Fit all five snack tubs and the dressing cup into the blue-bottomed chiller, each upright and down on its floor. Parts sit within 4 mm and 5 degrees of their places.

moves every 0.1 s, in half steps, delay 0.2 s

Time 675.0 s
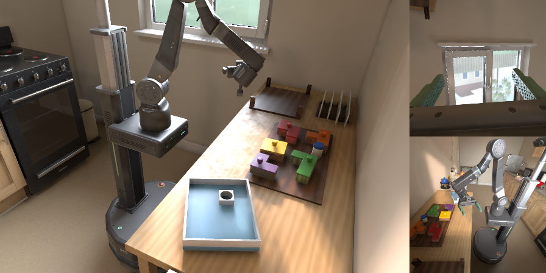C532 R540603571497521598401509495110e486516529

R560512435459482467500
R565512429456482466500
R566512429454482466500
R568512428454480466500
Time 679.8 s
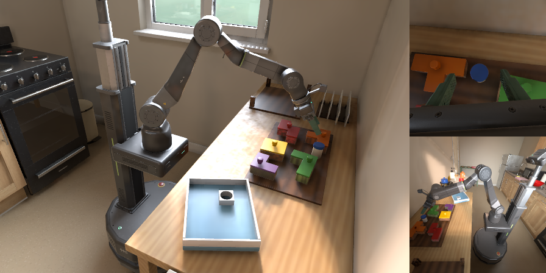C532 R617637492558580486476500403072e503553528

hold
R495524498500496500500
R495552498500490500500
R503570497500486500500
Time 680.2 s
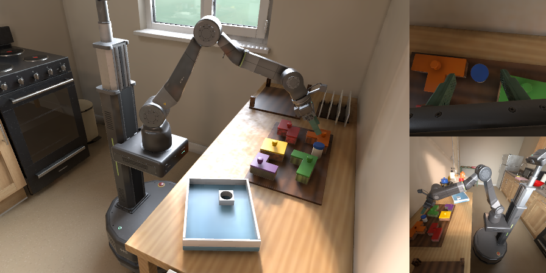C532 R617637492558580486476500403072e503553528

R511572496500486500500
R518560497500490500500
R523544498499494498500
R518528497
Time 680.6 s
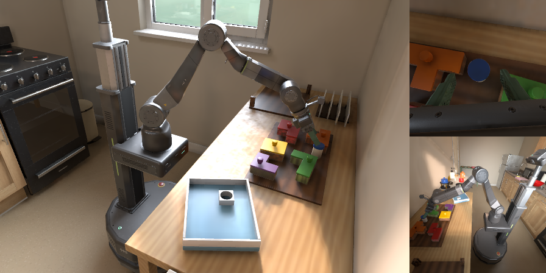C532 R618651491558581491484500401072e509557526

R512516497
R504506499
hold
hold
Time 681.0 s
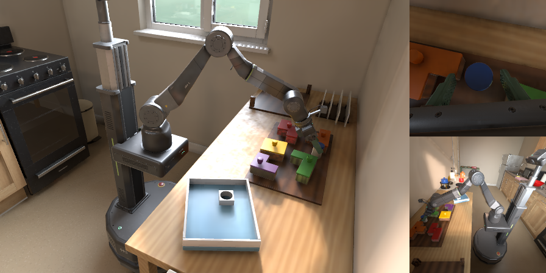C532 R623658491559580492487500401072e515562524

R498498501500500500468
hold
hold
hold
hold
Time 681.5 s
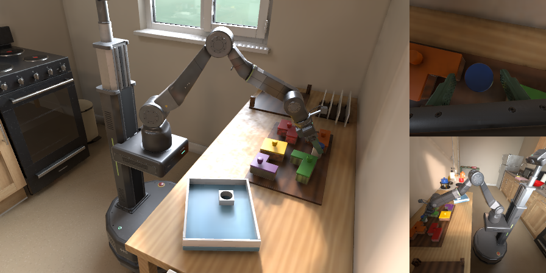C532 R623658491559580492487500401065e515562525

R497500499500500500495
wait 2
R494452496500500500504
R483410490500502500500
R457406472500508500500
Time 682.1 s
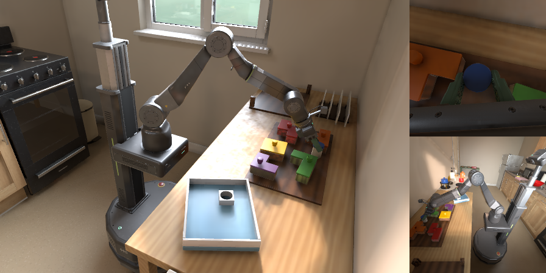C532 R623658491559580492487500401043e515562524

R434434453500514500500
R418462440500518500500
R410482435500520500500
R407496433500520500500
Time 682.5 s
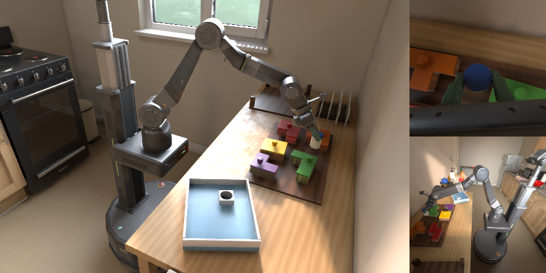C532 R615642485559580489481500402043e504554524

R405498434500520500500
R405500434500520500500
R407498433500520500500
R407500433500520500500
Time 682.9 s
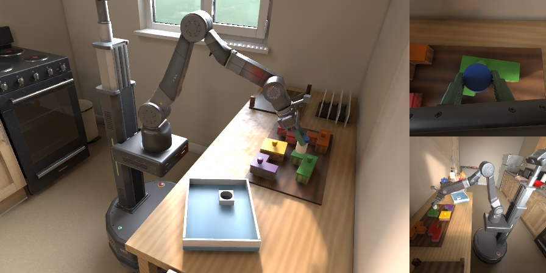C532 R595640470557580481467500406043e491547522

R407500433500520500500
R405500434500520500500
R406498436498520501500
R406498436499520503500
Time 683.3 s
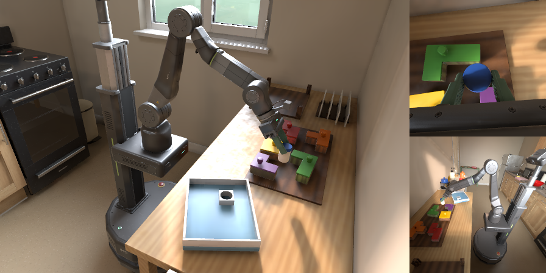C532 R575640456553580473453501412043e481543519

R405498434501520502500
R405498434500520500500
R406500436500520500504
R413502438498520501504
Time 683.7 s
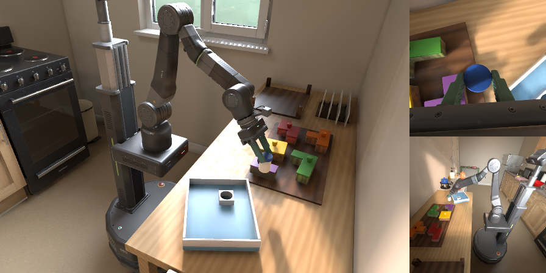C532 R554640441548580465441501419041e473541517

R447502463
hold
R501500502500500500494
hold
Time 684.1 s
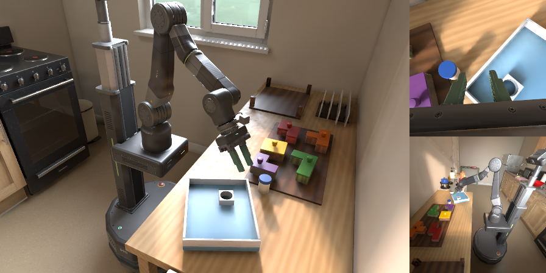C532 R537640429544580459431501427031e468540515

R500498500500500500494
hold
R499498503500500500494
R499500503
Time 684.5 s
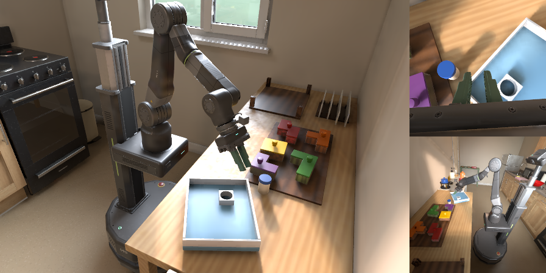C532 R537640429544580459431501427019e468540515

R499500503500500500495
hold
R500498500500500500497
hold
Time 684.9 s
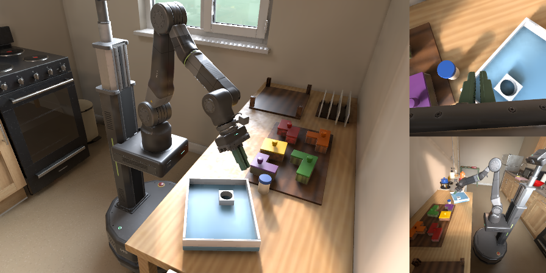C532 R537641429544580459431501427006e468540515

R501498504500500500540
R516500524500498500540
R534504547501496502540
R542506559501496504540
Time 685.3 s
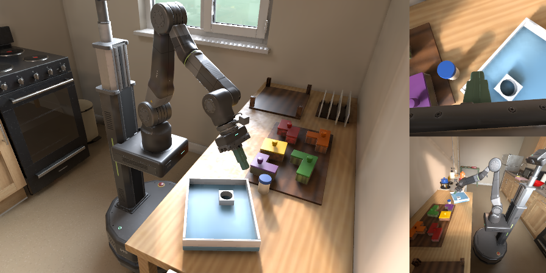C532 R537640429544580459431501427000e468540515

R542506559501496504540
R534502547
R521502532501498502500
R511502517
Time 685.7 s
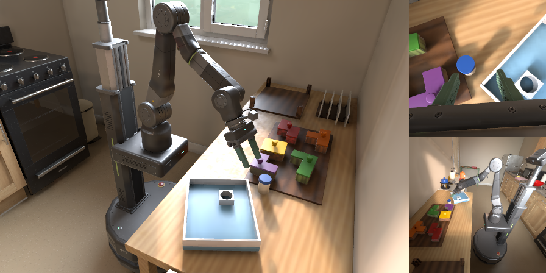C532 R546642440543582461433500426070e470540519

hold
hold
R498498501
hold
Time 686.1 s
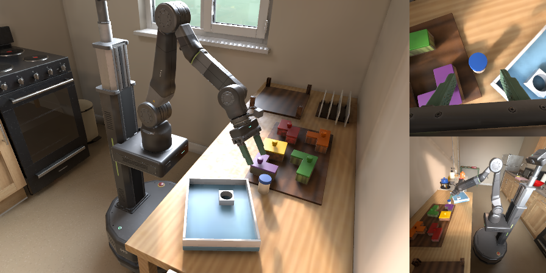C532 R549642444542582462434499425072e471540520

hold
R499498503
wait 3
R516540485
R531576470
R535580469
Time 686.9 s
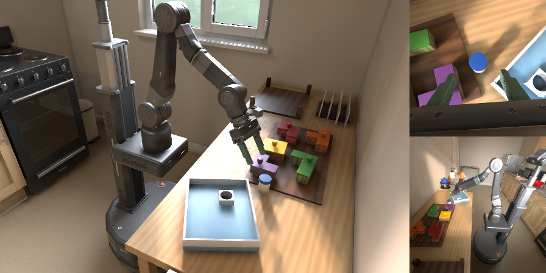C532 R549642444543582462434499425072e471540520

R527558476502500499500
R519538484
R513524489
R505510496
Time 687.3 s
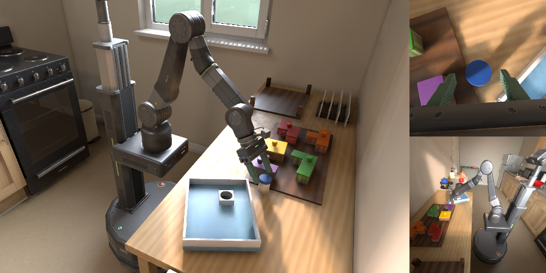C532 R556658438542582463434500425072e484547510

hold
hold
R498498501500500500468
hold
hold
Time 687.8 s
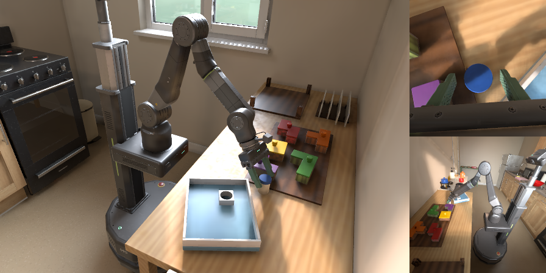C532 R558661437543582463434500425072e488549508

hold
hold
hold
hold
hold
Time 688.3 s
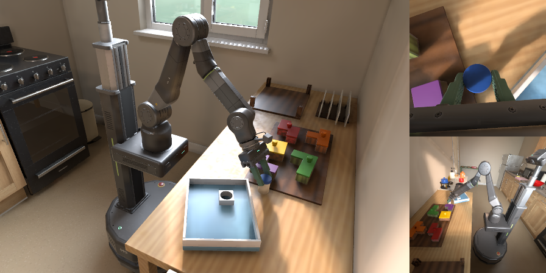C532 R558661437543582463434500425043e488549508

R496472501500500500494
R490442497500502500500
R474420489500506500500
R457416478500510500500
R434432468500514500500
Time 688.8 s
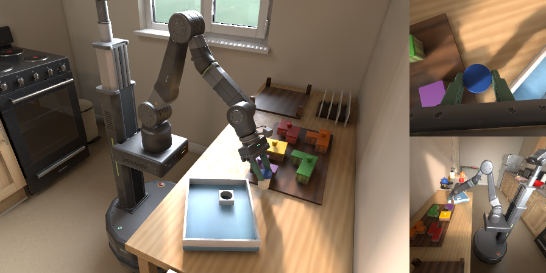C532 R556653436542583462433500426043e484546510

R415456458500518500500
R406480451499520498500
R404498452500520500500
R415510458500518500500
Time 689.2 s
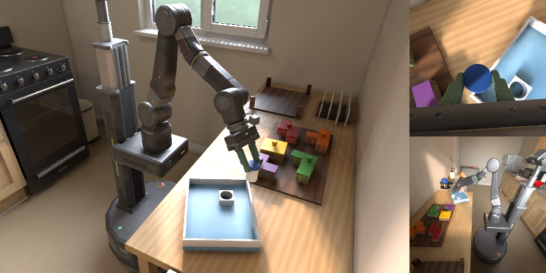C532 R541640428538582458425501434043e472542514

R431518467500516500500
R457524478500510500500
R477524490500506500500
R491516499
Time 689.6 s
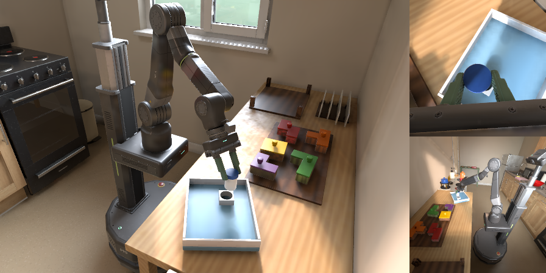C532 R524643420533582454417502444043e467541512

hold
R501498502
hold
hold
R501506502
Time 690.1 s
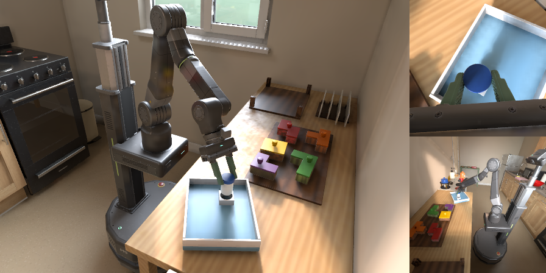C532 R522646419532582453416502445043e468541511

R501516502
R501522502
R499522503
R499522503
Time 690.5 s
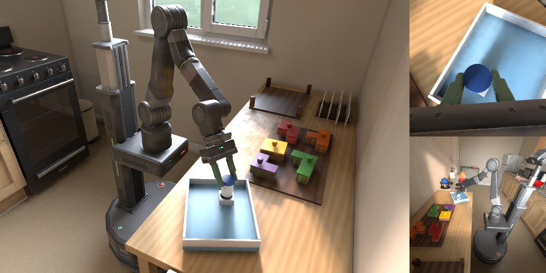C532 R523648419532582453416502445043e469542510

R498522501
R498520501
R499516503
R499510503
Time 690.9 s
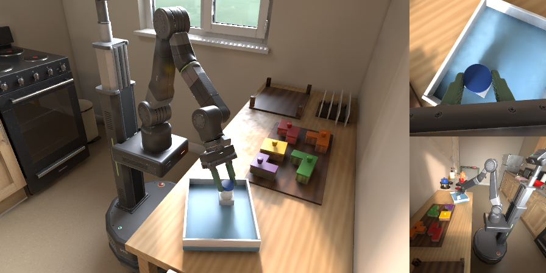C532 R522654419532582453416502445043e471543507

hold
R498500501
hold
hold
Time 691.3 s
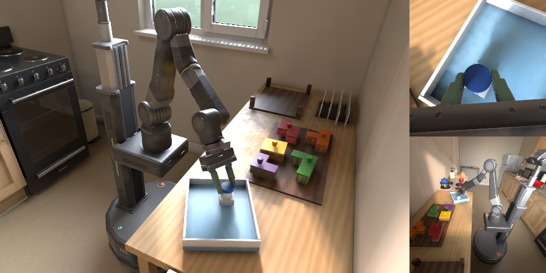C532 R522656419532582453417502445043e472544506

R500500500500500500513
hold
hold
hold
hold
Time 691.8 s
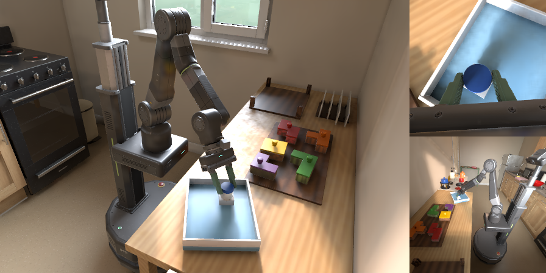C532 R522656419533582454417502445055e472544506

R499498503
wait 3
R490472517
R483448534500498500500
R496440560500486500500
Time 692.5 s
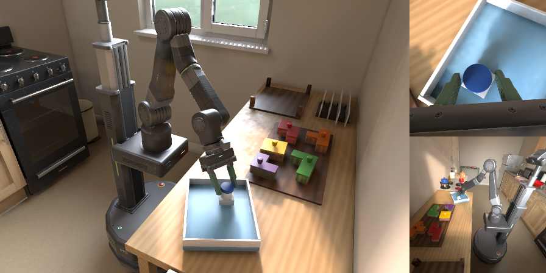C532 R522655419532582454417502445056e473544505

R518450579501474502496
R541466587501468502500
R559482589500464500500
R567494588500464500500
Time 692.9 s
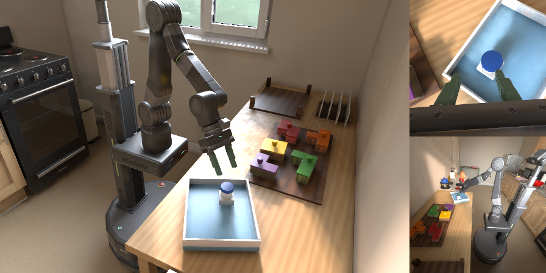C532 R523644433538583458424501435056e463539518

R569500589501464502500
R571506586501464502500
R571510582500466500500
R567518566500470500500
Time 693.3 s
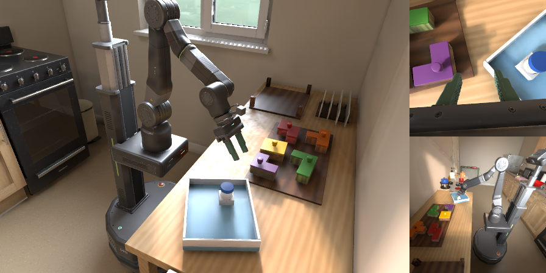C532 R538642452547583469444500417052e461538525

R558526548500474500500
R543528526500480500500
R525524509500486500500
R512514502
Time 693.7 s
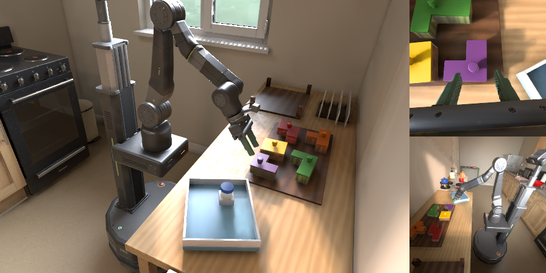C532 R551647464552583479463500407052e466539525

hold
hold
hold
R507520497
R517540493
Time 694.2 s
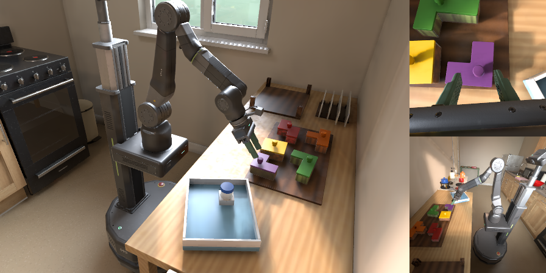C532 R554650465553583481467500406052e470540523

R519540493
R513524495
R506510498
hold
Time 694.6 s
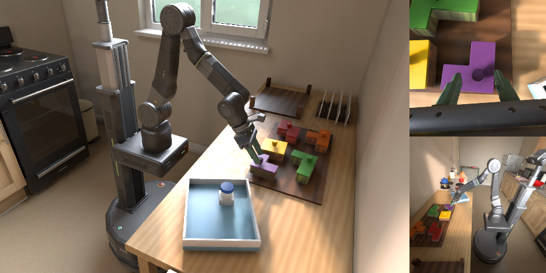C532 R556656464552583481467500406052e476542519

hold
R499498503500500500460
R499500503500500500460
R498500501500500500460
hold
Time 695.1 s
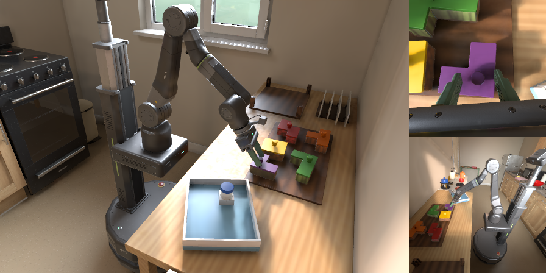C532 R557657463553583481467500406052e478542519

R498498501500500500460
R498498501500500500479
hold
hold
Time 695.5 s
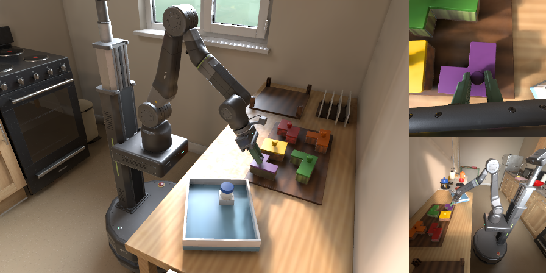C532 R557658463552583481467500406021e478543518

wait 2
R498450501
R494402496500502500500
R477382481499510498500
R461394462499520498500
R441416437500532500500
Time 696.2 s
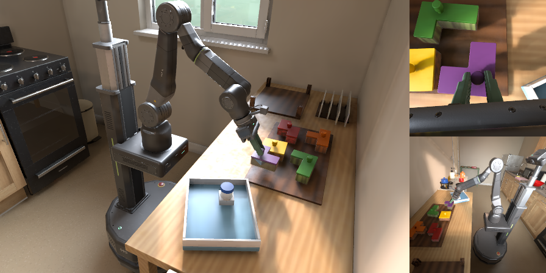C532 R557647463552583481466500406021e472540522

R424442421500542500500
R413468410500548500500
R408486407500550500500
R405496406498550501500
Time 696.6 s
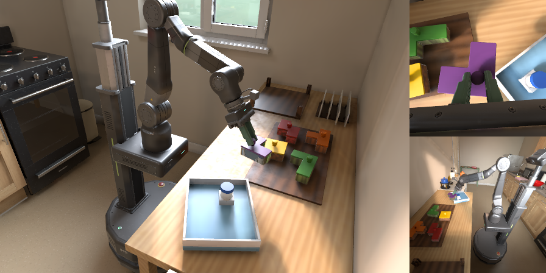C532 R542628448546583468442500418021e460537527

R405500406498550501500
R406502408500550500500
R406504408500550500500
R411510415498546501500
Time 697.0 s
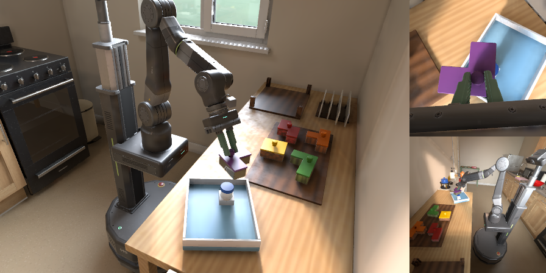C532 R522627427530583454416500445021e458537524

R419518425498542501500
R435526440498534501500
R453534456500524500500
R473534476500514500500
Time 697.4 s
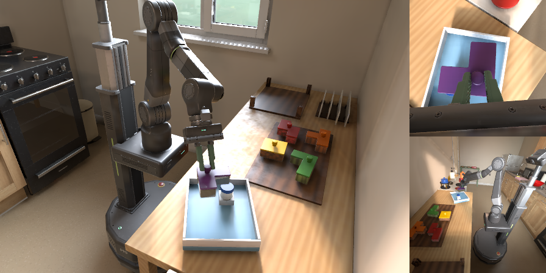C532 R503630410514583446403500475021e460539517

R488526492
R496512501498502501500
R499502503
hold
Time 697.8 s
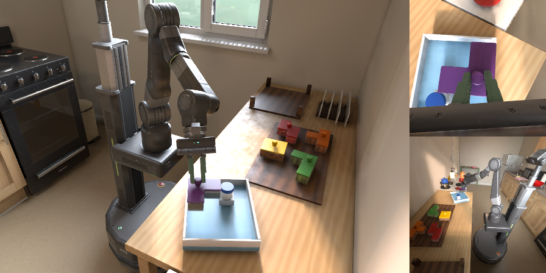C532 R498636405509583445401500484021e463541510

hold
R501518502
R501538502
R501540502
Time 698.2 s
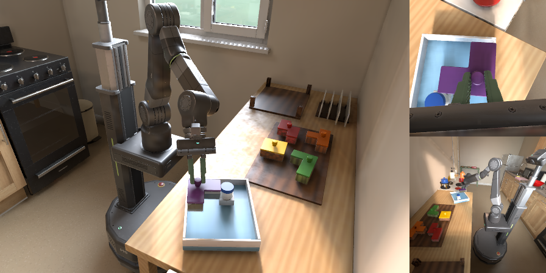C532 R498637405508583445401499484021e463541510

R499532503
R499528503
R499530503
R500530504
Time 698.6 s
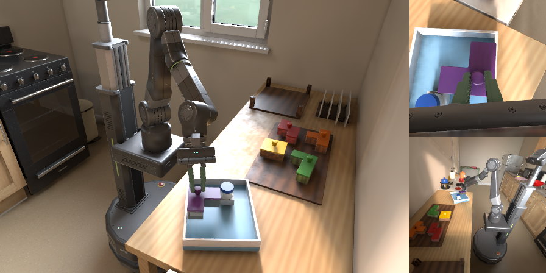C532 R498645405508583445401500484021e465542506

R499530503
R499526503
R501518502
R501508502
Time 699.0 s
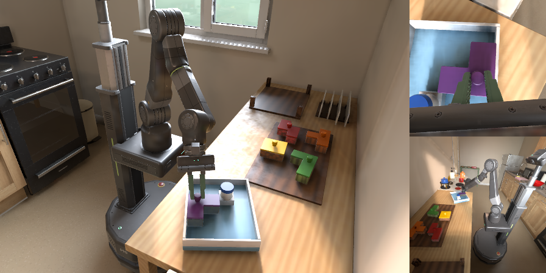C532 R498653405508583445401499484021e468544502

R499504503
hold
hold
hold
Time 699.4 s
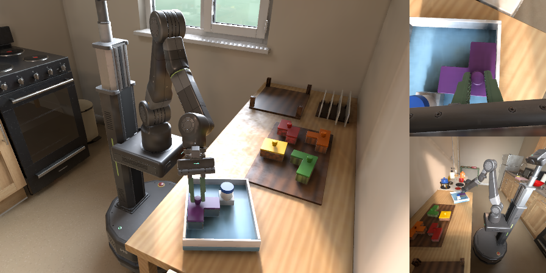C532 R498655405509583445401500484021e468545500

R501500502502500499513
hold
R501500502500500500500
hold
hold
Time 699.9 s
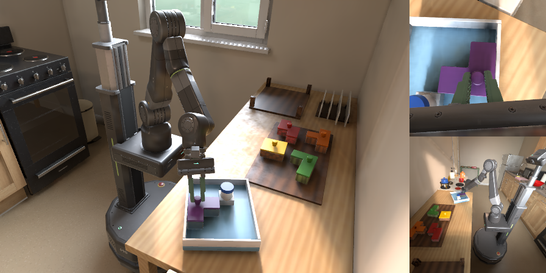C532 R498655405509583445401500484021e469545500

hold
hold
hold
R502464532500496500500
R510432563500490500500
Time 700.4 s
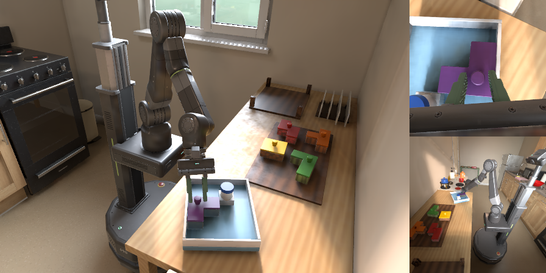C532 R499655405509583445401500484034e469545500

R531436584500478500500
R552462589500468500518
R568482589500464500500
R576494588500462500500
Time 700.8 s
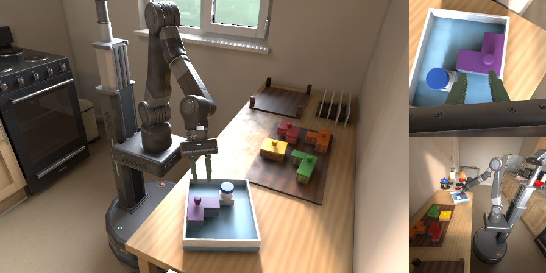C532 R503644419515583447404500473034e463540513

R580500589502462499500
R578500590502462499500
R578500590500462500500
R578500590500462500500
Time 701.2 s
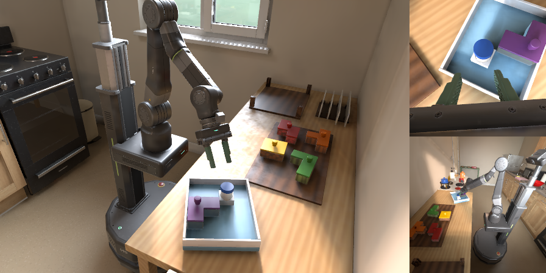C532 R520642438529583453415500447052e460538523

R578500590502462499500
R578500590502462499500
R578502590502462499500
R576502590502462499500
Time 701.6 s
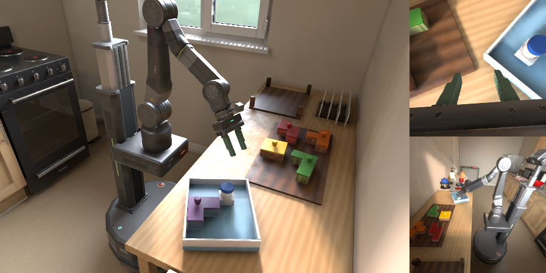C532 R536642457541583462433499426052e459537528

R576500590502462499500
R576500590502462499500
R578504590500462500500
R579508585500462500500
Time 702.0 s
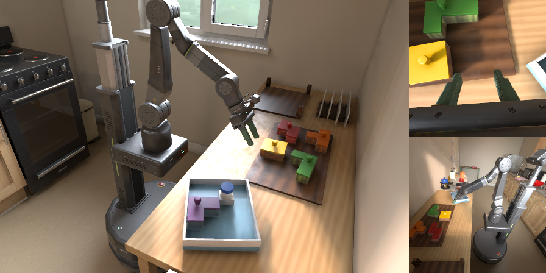C532 R553642476549583476456500410052e462537530

R571516571502466499500
R559524552502472499500
R544526530502480499500
R529524514501486497500
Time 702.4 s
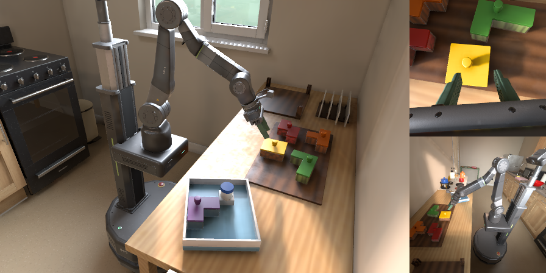C532 R568645493554584489481500402052e469539531

R512514504499492498500
hold
R498498501
hold
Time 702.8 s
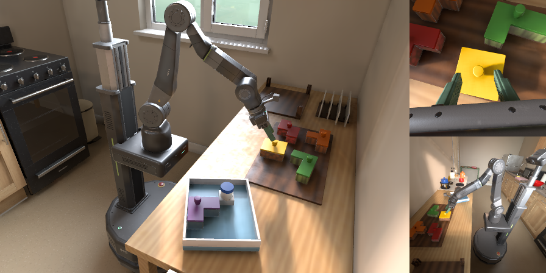C532 R574649496555583494489500401052e477541529

R500502500
R508522499
R518542497
R518540497
R513524499
